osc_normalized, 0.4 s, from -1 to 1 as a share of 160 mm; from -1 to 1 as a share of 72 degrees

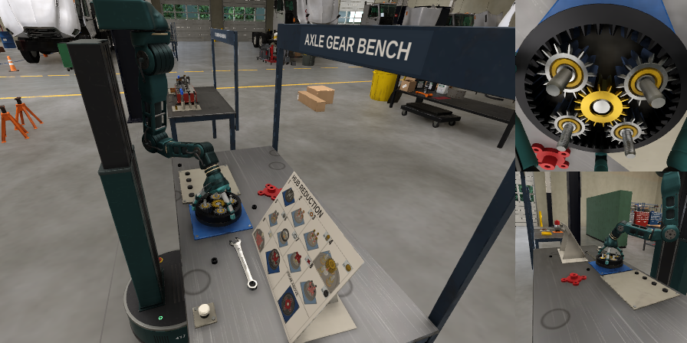R 242 -211 44, 5 -1 -100, -35 94 -2, 148, tips 0 -99 142, 86 50 141, -86 50 142. Base. Camera 89 -1100 708, 30 82 -49, 94 -33 2

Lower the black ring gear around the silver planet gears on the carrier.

[0.004, 0.001, -0.004, 0.000, 0.000, 0.000, -1.00, 0.000, -0.138, -0.058, 0.173, 0.105, -0.066, -0.178, 0.102, -0.066, 0.000, 0.000, 0.000]
